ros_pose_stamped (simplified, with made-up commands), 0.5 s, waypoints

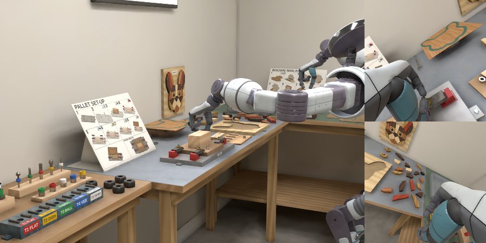R 569 -332 224, -1 0 -100, 100 -1 -1, 14, tips 22 34 153, 23 82 155, 8 55 93. L 654 574 72, 5 2 -100, -96 -26 -5, 0, tips 24 -44 133, 27 -72 136, 8 -55 79. Base. Camera -806 2355 555, 65 -74 -18, -75 -66 -1
right_pose: {position: {x: 0.5689, y: -0.3325, z: 0.2239}, orientation: {x: -0.709, y: -0.705, z: 0.002, w: 0.002}}
right_gripper: {position: 0.0137}
right_thumb: {thumb_x: 0.0217, thumb_y: 0.0342, thumb_z: 0.1531}
right_index: {index_x: 0.0229, index_y: 0.0817, index_z: 0.1546}
right_middle: {middle_x: 0.0083, middle_y: 0.0548, middle_z: 0.0929}
left_pose: {position: {x: 0.6542, y: 0.5737, z: 0.0718}, orientation: {x: -0.795, y: 0.606, z: -0.014, w: 0.021}}
left_gripper: {position: 0.0000}
left_thumb: {thumb_x: 0.0241, thumb_y: -0.0438, thumb_z: 0.1334}
left_index: {index_x: 0.0269, index_y: -0.0716, index_z: 0.1358}
left_middle: {middle_x: 0.0084, middle_y: -0.0555, middle_z: 0.0791}
base: {forward: 0.0000, left: 0.0000, turn_left: 0.000}

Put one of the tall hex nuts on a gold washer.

right_pose: {position: {x: 0.5691, y: -0.3323, z: 0.2238}, orientation: {x: -0.709, y: -0.705, z: 0.002, w: 0.002}}
right_gripper: {position: 0.0140}
right_thumb: {thumb_x: 0.0210, thumb_y: 0.0339, thumb_z: 0.1532}
right_index: {index_x: 0.0228, index_y: 0.0816, index_z: 0.1545}
right_middle: {middle_x: 0.0083, middle_y: 0.0551, middle_z: 0.0923}
left_pose: {position: {x: 0.6542, y: 0.5741, z: 0.0655}, orientation: {x: -0.795, y: 0.607, z: -0.014, w: 0.021}}
left_thumb: {thumb_x: 0.0250, thumb_y: -0.0498, thumb_z: 0.1305}
left_index: {index_x: 0.0279, index_y: -0.0656, index_z: 0.1329}
left_middle: {middle_x: 0.0084, middle_y: -0.0547, middle_z: 0.0797}
base: {forward: 0.0000, left: 0.0001, turn_left: 0.000}
